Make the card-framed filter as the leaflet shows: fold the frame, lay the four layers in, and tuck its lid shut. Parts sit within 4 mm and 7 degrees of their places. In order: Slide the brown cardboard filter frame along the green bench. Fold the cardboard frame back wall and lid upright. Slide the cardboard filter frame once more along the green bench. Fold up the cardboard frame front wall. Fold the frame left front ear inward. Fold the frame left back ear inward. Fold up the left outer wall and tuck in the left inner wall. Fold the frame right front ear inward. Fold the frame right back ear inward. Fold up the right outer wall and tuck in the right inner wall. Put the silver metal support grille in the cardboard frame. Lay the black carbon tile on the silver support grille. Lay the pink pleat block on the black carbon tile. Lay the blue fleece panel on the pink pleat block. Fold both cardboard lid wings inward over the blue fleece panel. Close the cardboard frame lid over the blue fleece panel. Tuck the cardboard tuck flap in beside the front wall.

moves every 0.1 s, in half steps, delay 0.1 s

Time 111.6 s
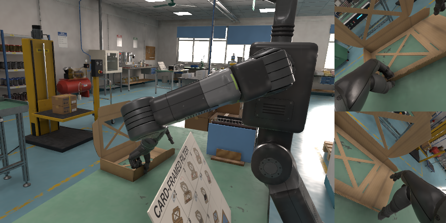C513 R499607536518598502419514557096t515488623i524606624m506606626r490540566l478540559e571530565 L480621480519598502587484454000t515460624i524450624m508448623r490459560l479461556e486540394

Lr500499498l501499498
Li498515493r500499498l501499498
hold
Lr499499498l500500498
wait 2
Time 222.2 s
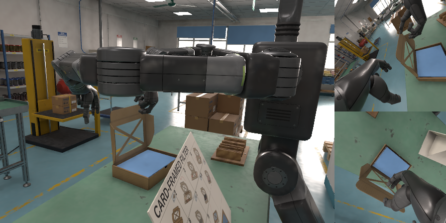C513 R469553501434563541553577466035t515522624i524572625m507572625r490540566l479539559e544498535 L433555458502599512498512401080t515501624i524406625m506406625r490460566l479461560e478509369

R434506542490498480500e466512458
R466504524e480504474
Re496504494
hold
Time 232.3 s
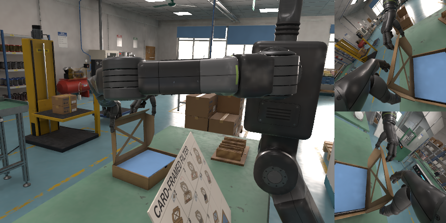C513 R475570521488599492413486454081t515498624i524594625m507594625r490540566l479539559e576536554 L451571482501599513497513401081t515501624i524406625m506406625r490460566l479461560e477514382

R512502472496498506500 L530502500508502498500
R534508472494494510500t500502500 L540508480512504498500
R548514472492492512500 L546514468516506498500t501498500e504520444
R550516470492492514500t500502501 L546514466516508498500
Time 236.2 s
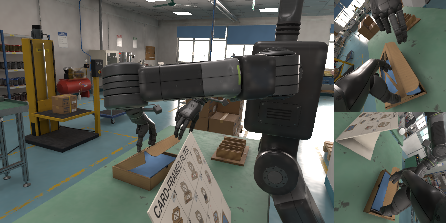C513 R523581483477595520441503420080t515499624i524594625m507594625r490540566l479539559e593544555 L484589470497600496458495410078t515500625i524408625m506406625r490460566l479461560e478518377

R512572480520496512500 L528528510498482498500i501497500
R506552492512498510500 L518530506494476502500i500497500
L510534500490474506500
L508534498488482506500i500500501
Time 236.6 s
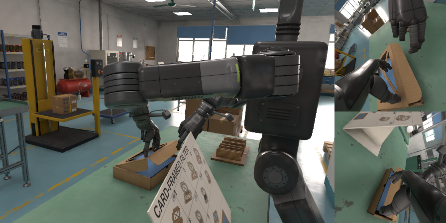C513 R524590481471591529442507419080t515499624i524594625m507594625r490540566l479539559e594551551 L488595471497600491471491405081t514501625i524405625m506406625r490460566l479461560e478517381

L510532496488492506500
L508522496i500501500
L506508496496500502500
R502498498 Lt501500499
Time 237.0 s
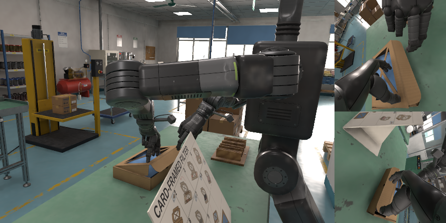C513 R524590481471591528442507419080t515499624i524594625m507594625r490540566l479539559e594551552 L489600471495599485475485404080t515501625i524406625m506406625r490460566l479461560e478517384

hold
L500498498
hold
Lt500500501
hold
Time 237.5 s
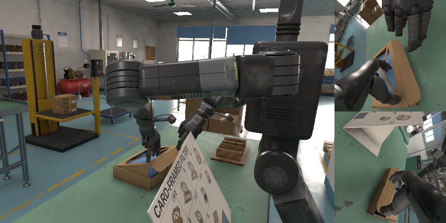C513 R524590481471591528442507419080t515499624i524594625m507594625r490540566l479539559e594551552 L489600471495599485475484404080t515501624i524406625m506406625r490460566l479461560e478517384

R502504498 L502498498
R504528498504496506500 L508496496502504500500
R504556500508494512500 L514496492504506498500
R502566502510494514500 L514496494
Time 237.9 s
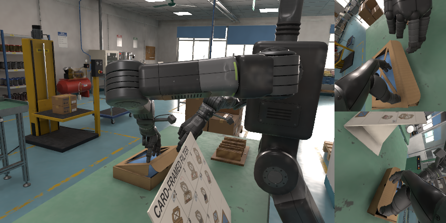C513 R524594481469590529443507418080t515499624i524594625m507594625r490540566l479539559e595552551 L489600471495599486474485405080t515501625i524406625m506406625r490460566l479461560e478517384

R498558504508496512500
R488540508506496508500
R480524512
R474512514 L502498498
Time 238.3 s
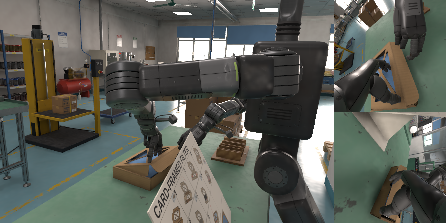C513 R522604483462587533445507417080t515499624i524594625m507594625r490540566l479539559e600556549 L491599470495599487473486405080t515501625i523406625m506406625r490460566l479461560e478518383

R472508516
R470506516
R472506516
R482508510m499500500 L502502498t501499499
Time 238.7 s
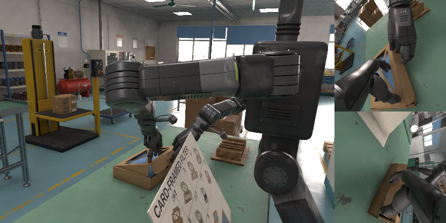C513 R517606486462587533445507417080t515499624i524594625m507594625r490540566l479539559e598555549 L491599470495599487472486405080t515501625i523406625m506406625r490460566l479461560e478518383

R492510504 L504506496e500498502
R500512500 L504510496502500500500i501501501
R502510498m498500500 L504508496
R502508498 L504506496
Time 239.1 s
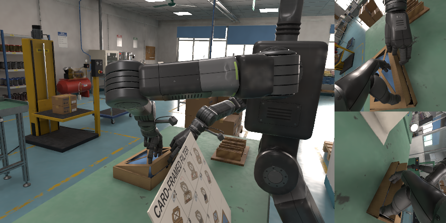C513 R515609487462587533445507417081t515499624i524594625m507595625r490540566l479539559e597555549 L491601470495599488473487405079t515500624i524406626m506406625r490460566l479461560e478518383

Lt500500501
L502500498t500501501
hold
L502498498500500500500i501501499
Rm499499501
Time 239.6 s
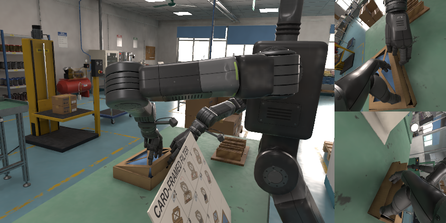C513 R515609487462587533445507417080t515499624i524594625m506595625r490540566l479539559e598556549 L491601470495599488473487405080t515501625i524406626m506406625r490460566l479461560e478518383

Lt500497500i500499500m500502500l500500499
R516488492500502500500 Lt500491501i500502501m500504500r500499498l500500498
R542474476498502500500m499500500 L502500498502498500500t500493501i500502501m500503500r500500497l501500497
R556450468496502496500 L504506498t500496500i500501500m500501500r500500497
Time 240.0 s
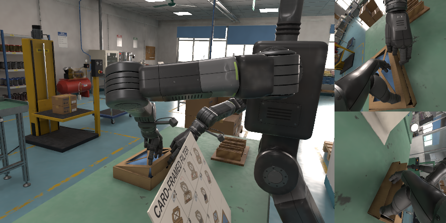C513 R516609487462587533445507417080t515499624i524594625m506594626r490540566l479539559e598556549 L491601470495599487473487405077t515499625i523406626m506408625r490460565l479461559e478518383

R548428472492502488500m501500499 L506518494506498498500t501500500m500499500r500500497l500500498
R530430482492502486500 L506524494512498496500t501502500m500498500r500499498l500499498
R512458492 L504526492516496494500t501502500r500499500l500499499
R504486496 L502522494518496494500t501502500l500500501
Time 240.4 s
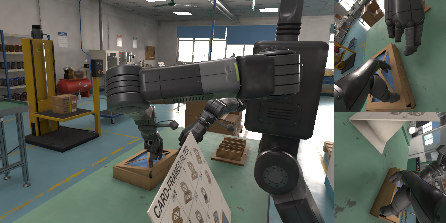C513 R525597482468590529444507417080t515499624i524594625m506594625r490540566l479539559e598553551 L492605469497600492474492404075t514497625i523407626m506408625r490459561l479460556e478522380

L502518494516498494500m500499500r500500502
L502514494514498496500t501504499i500499500m500498500r500502503l500501504
R502498498 L502512496512500496500t501504499r500501503l500501502
L502510496510500496500t501504499m500499500l500500502
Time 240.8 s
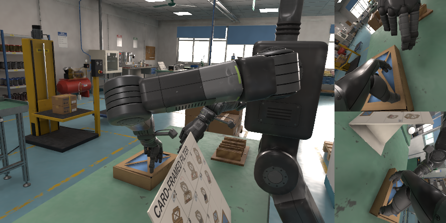C513 R525596481468590529444507417080t515499624i524594625m506594625r490540566l479539559e598553551 L492608469501600502476502403078t515499625i523406626m506406625r490460564l479461558e480527375

Lr500499501
Lt501502500
hold
hold
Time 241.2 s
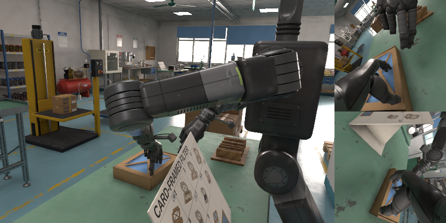C513 R525596481469590529444507417080t515499624i524594625m506594625r490540566l479539559e598553551 L492609469502600505476506403081t515502624i523406626m506406625r490460566l478461560e480528374

R500470514498500498500 L500476498
R500444532496502496500 L498452494
R500444564492504494500 L488438486t500499500e494460476
R500468590488506490500 L478442470498502502500
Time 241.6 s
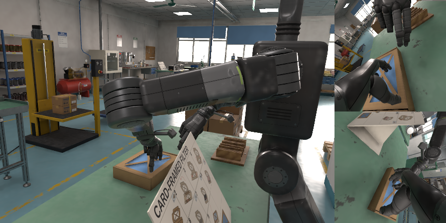C513 R525589487471592527444506418080t515499624i524594625m506594625r490540566l479539559e600546555 L491603468502600506476506403082t515502624i523406626m506406625r490460566l478461560e479524372

R500484608486508490500 L462452452498504502500
R498488614486508490500 L448458438496506502500
R498488614484508488500 L438462428496506500500t499499500
R498488612484508488500 L434464424496508500500
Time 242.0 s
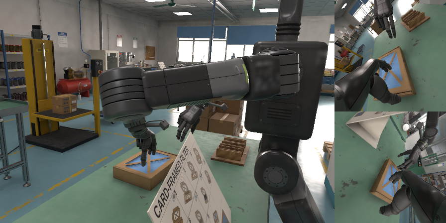C513 R525587506478595520440503420080t515499624i524594625m506594625r490540566l479539559e610534560 L484595459501600504473504404081t516501624i523406626m506406625r490460566l478461560e480520364

R498488610484508488500 L434466424496508500500
R500490604486508490500 L436466424496506502500e516486448
R500492568 L436464424496506502500e514480456
R502496530 L438466428496506502500
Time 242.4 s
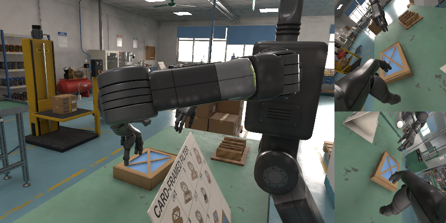C513 R525585527486598511436499423080t515499624i524594625m506594625r490540566l479539559e618526562 L471589444500600501469501405080t515501624i523406626m506406625r490460566l478461560e483518353

L460478452
hold
hold
hold
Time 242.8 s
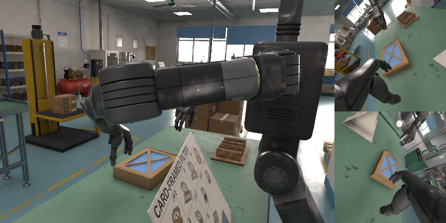C513 R525585528486598511436500423080t515499624i524594625m506594625r490540566l479539559e619525562 L464585436500600500467500406080t515501624i523406626m506406625r490460566l478461560e485516347

hold
hold
hold
hold
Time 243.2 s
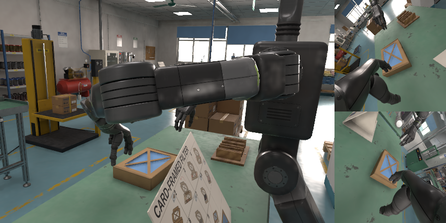C513 R525585528486598511436500423080t515499624i524594625m506594625r490540566l479539559e619525562 L464585436500600500467500406080t515501624i523406626m506406625r490460566l478461560e485516347

hold
hold
hold
hold
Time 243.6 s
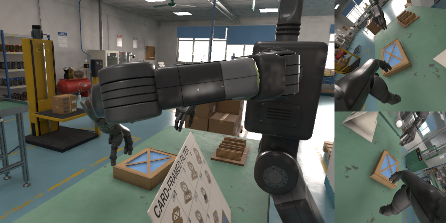C513 R525585528486598511436500423080t515499624i524594625m506594625r490540566l479539559e619525562 L464585436500600500467500406080t515501624i523406626m506406625r490460566l478461560e485516348

hold
hold
hold
hold
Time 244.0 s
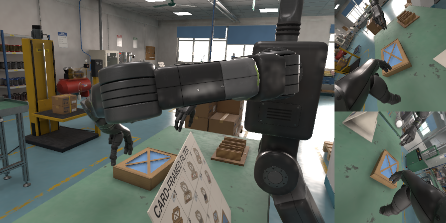C513 R525585528486598511436500423080t515499624i524594625m506594625r490540566l479539559e619525562 L464585436500600500467500406080t515501624i523406626m506406625r490460566l478461560e485516348

done
